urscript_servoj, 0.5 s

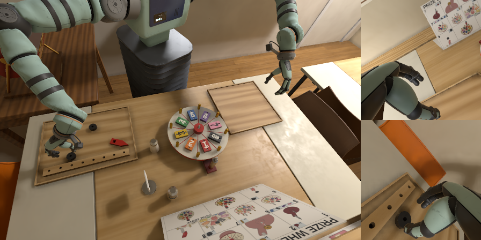R joints 35 101 -67 98 86 -82 159, 313 -636 69, 0 0 -100, -33 -94 0, 43, tips 13 11 105, 18 67 105, 4 67 105. L joints 96 64 -99 86 -89 32 -156, 621 184 193, -7 -29 -96, -97 26 -1, 57, tips 13 -4 104, 18 -74 105, 4 -74 105. Torso joints 218. Base. Camera 762 -485 706, -40 39 -83, 62 78 7
servoj([0.6054, 1.7571, -1.1674, 1.7119, 1.4992, -1.4357, 2.7708]) # right
rq_move(118) # right
set_thumb([0.013, 0.011, 0.105]) # right
set_index([0.018, 0.067, 0.105]) # right
set_middle([0.004, 0.067, 0.105]) # right
servoj([1.6817, 1.1111, -1.7308, 1.5056, -1.5583, 0.5571, -2.7185]) # left
rq_move(73) # left
set_thumb([0.013, -0.004, 0.104]) # left
set_index([0.018, -0.074, 0.105]) # left
set_middle([0.004, -0.074, 0.105]) # left
set_torso([0.218])
set_base([0.000, 0.000, 0.0000])

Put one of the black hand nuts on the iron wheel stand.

servoj([0.5534, 1.7957, -1.1850, 1.6567, 1.4894, -1.3196, 2.6882]) # right
rq_move(119) # right
set_middle([0.004, 0.067, 0.106]) # right
servoj([1.7158, 1.0537, -1.7537, 1.5368, -1.6556, 0.5429, -2.5683]) # left
rq_move(72) # left
set_base([0.008, 0.022, 0.0175])
